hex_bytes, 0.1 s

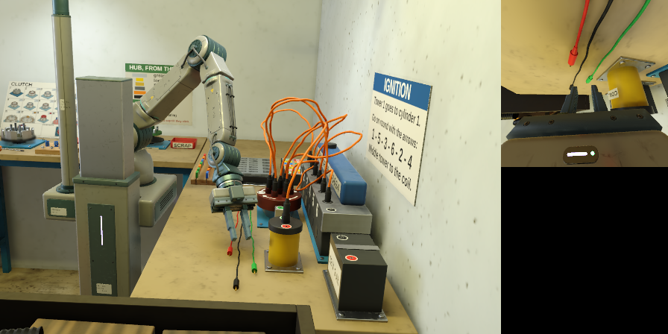R -4 450 1047, 24 69 -68, 94 1 34, 25. Base. Camera 512, 1 26 97, 100 -4 0

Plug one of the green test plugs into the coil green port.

80D7FE8207AC7CF7B7C4A800800800
